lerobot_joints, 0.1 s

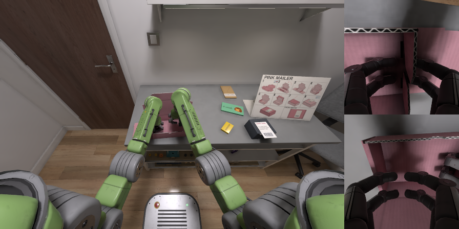R joints -20 -5 78 40 42 -127 -29, 557 -38 79, 20 2 -98, -7 100 0, 10, tips 19 -14 130, 18 13 130, -18 13 130, -18 -13 130. L joints -12 -4 73 32 39 -128 -30, 539 125 3, 1 11 -99, -7 99 11, 20, tips 18 21 131, 18 -15 129, -18 -17 130, -18 17 131. Torso joints 636. Base. Head 0 50. Camera 111 0 679, 64 0 -77, 0 -100 0
{"right_j1.pos": -20.1, "right_j2.pos": -4.6, "right_j3.pos": 77.5, "right_j4.pos": 40.2, "right_j5.pos": 42.1, "right_j6.pos": -127.4, "right_j7.pos": -29.4, "right_grip.pos": 8, "right_thumb_x.pos": 18.9, "right_thumb_y.pos": -14.0, "right_thumb_z.pos": 130.0, "right_index_x.pos": 18.4, "right_index_y.pos": 12.5, "right_index_z.pos": 129.7, "right_middle_x.pos": -18.4, "right_middle_y.pos": 12.7, "right_middle_z.pos": 129.8, "right_ring_x.pos": -18.4, "right_ring_y.pos": -12.9, "right_ring_z.pos": 129.9, "left_j1.pos": -12.4, "left_j2.pos": -3.7, "left_j3.pos": 73.1, "left_j4.pos": 31.8, "left_j5.pos": 39.1, "left_j6.pos": -127.7, "left_j7.pos": -29.6, "left_grip.pos": 16, "left_thumb_x.pos": 17.7, "left_thumb_y.pos": 20.7, "left_thumb_z.pos": 130.7, "left_index_x.pos": 18.4, "left_index_y.pos": -15.3, "left_index_z.pos": 129.3, "left_middle_x.pos": -18.4, "left_middle_y.pos": -16.9, "left_middle_z.pos": 129.6, "left_ring_x.pos": -18.4, "left_ring_y.pos": 17.2, "left_ring_z.pos": 130.5, "t1.pos": 636.4, "forward.pos": 0.0, "left.pos": 0.0, "turn_left.pos": 0.0, "pan.pos": -0.1, "tilt.pos": 50.0}

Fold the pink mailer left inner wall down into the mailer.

{"right_j1.pos": -21.1, "right_j2.pos": 5.8, "right_j3.pos": 75.1, "right_j4.pos": 26.7, "right_j5.pos": 49.1, "right_j6.pos": -133.7, "right_j7.pos": -23.4, "right_grip.pos": 10, "right_thumb_x.pos": 18.9, "right_thumb_y.pos": -14.7, "right_thumb_z.pos": 130.6, "right_index_x.pos": 18.4, "right_index_y.pos": 14.3, "right_index_z.pos": 130.7, "right_middle_x.pos": -18.4, "right_middle_y.pos": 14.5, "right_middle_z.pos": 131.0, "right_ring_x.pos": -18.4, "right_ring_y.pos": -14.7, "right_ring_z.pos": 131.0, "left_j1.pos": -8.2, "left_j2.pos": -4.3, "left_j3.pos": 74.7, "left_j4.pos": 31.3, "left_j5.pos": 44.7, "left_j6.pos": -128.4, "left_j7.pos": -32.4, "left_grip.pos": 19, "left_thumb_x.pos": 18.7, "left_thumb_y.pos": 20.5, "left_thumb_z.pos": 130.6, "left_index_x.pos": 18.4, "left_index_y.pos": -20.9, "left_index_z.pos": 130.2, "left_middle_x.pos": -18.4, "left_middle_y.pos": -20.0, "left_middle_z.pos": 130.6, "left_ring_x.pos": -18.4, "left_ring_y.pos": 19.6, "left_ring_z.pos": 131.1, "t1.pos": 636.6, "forward.pos": -0.1, "left.pos": 0.0, "turn_left.pos": 0.0, "pan.pos": -0.1, "tilt.pos": 50.0}
